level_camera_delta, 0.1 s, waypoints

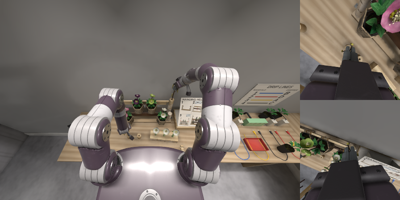R 198 565 564, -24 88 40, 87 0 50, 5. L -213 818 330, -20 92 34, 83 -3 55, 5. Base. Head 0 52. Camera 1809, 0 79 62, 100 0 0

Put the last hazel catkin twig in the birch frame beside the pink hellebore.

R500500500500500500511 L501500501501501500495 B501501500 E501499
